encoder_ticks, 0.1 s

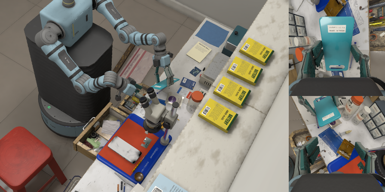R joints 52 6 92 35 -101 -50, 580 -131 141, 57 49 -66, 81 -48 34, 95. L joints 65 -15 62 8 -95 -87, 619 18 120, 47 -36 -81, -84 10 -53, 75. Torso joints 169. Camera 1025 -1138 1739, -23 52 -83, 85 52 10
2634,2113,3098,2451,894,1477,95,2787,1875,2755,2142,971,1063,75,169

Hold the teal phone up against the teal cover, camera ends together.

2572,2214,3138,2483,975,1640,95,2786,1875,2754,2141,971,1063,66,169
